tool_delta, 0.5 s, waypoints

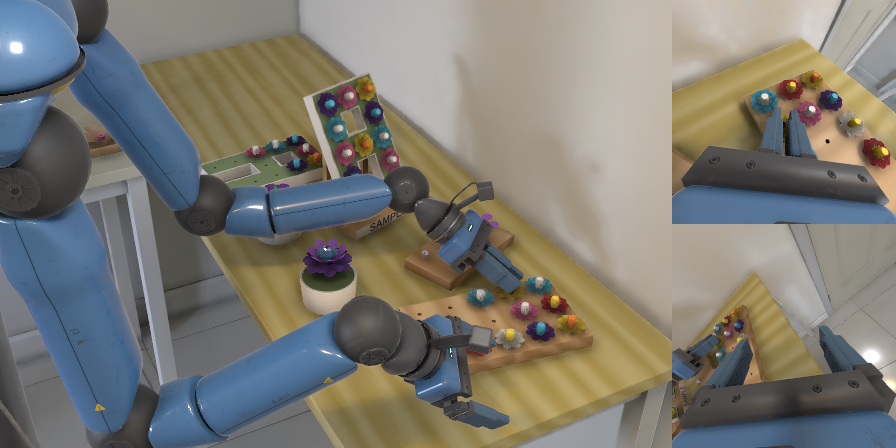R 177 793 825, 70 65 30, 5 38 -92, 94. L 264 869 1134, 75 58 -30, -37 0 -93, 11. Base. Camera 922, -1 55 83, 100 2 0

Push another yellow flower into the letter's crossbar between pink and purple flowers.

R500500500 L515500489500500500498 B500500500
